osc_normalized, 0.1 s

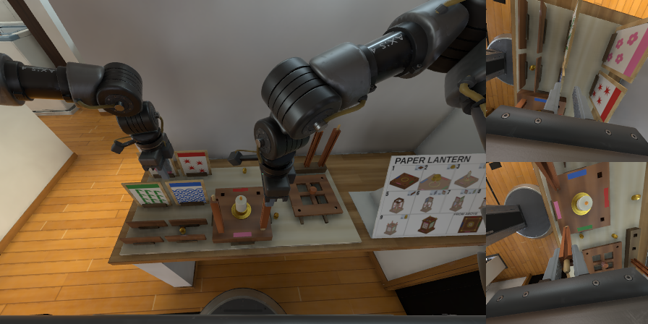R 374 -72 248, 0 0 -100, 100 5 0, 19. L 499 245 199, 0 0 -100, 100 4 0, 24. Base. Head 0 48. Camera 129 -8 657, 67 0 -74, 0 -100 -1

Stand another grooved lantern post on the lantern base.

[0.002, 0.000, -0.039, 0.000, 0.000, 0.000, 0.99, 0.000, 0.000, 0.000, 0.000, 0.000, 0.000, 0.57, 0.000, 0.000, 0.000, 0.000, 0.000]
